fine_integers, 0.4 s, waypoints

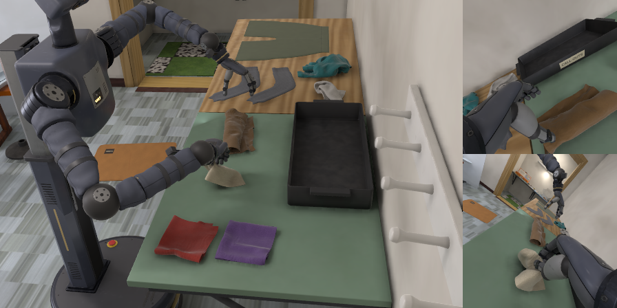R 482 -36 97, 1 34 -94, 3 94 34, 0, tips 18 48 121, 17 62 126, 3 54 124, -13 51 122, -28 54 109. L 512 366 152, 2 -21 -98, -100 0 -2, 88, tips 15 5 124, 21 -98 125, 4 -98 125, -13 -99 121, -27 -97 106. Base. Camera 801 -1345 1019, -16 82 -55, 99 15 -6
48190,-3619,9716,553,30882,5353,0,1826,4826,12111,1693,6217,12631,311,5366,12354,-1269,5146,12178,-2801,5387,10889,51197,36567,15235,21232,-21180,2412,8805,1489,489,12442,2145,-9811,12545,360,-9822,12533,-1292,-9900,12115,-2745,-9691,10614,0,0,0

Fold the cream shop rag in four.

48286,-3799,10351,447,31071,5000,0,1980,7486,10512,2000,3539,11530,426,4823,12070,-1270,5139,12179,-2799,5382,10890,51205,36591,15220,21231,-21181,2411,8790,1499,435,12446,2141,-9806,12547,364,-9843,12532,-1286,-9906,12110,-2817,-9828,10528,-10,0,2
